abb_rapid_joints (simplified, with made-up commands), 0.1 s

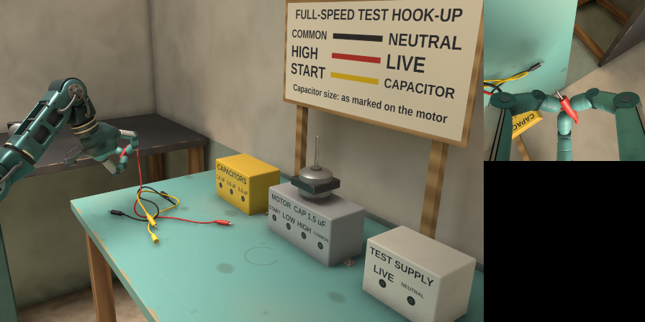R joints -116 11 117 -11 -111 -22, -124 434 982, -42 71 -57, -54 31 78, 13, tips 0 -14 135, 15 8 136, -12 7 135. Torso joints 726. Base. Camera 978 85 1341, -80 51 -32, 54 84 0
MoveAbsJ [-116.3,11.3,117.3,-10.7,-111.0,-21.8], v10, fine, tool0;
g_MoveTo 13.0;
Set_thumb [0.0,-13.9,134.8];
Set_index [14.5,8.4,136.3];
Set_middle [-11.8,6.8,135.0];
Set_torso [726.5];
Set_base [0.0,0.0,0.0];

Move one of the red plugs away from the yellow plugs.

MoveAbsJ [-117.9,14.1,111.4,-1.0,-111.1,-5.4], v400, fine, tool0;
g_MoveTo 0.4;
Set_thumb [0.0,-12.7,133.4];
Set_index [8.3,4.8,131.9];
Set_middle [-8.7,4.9,132.1];
Set_base [0.2,0.0,0.0];
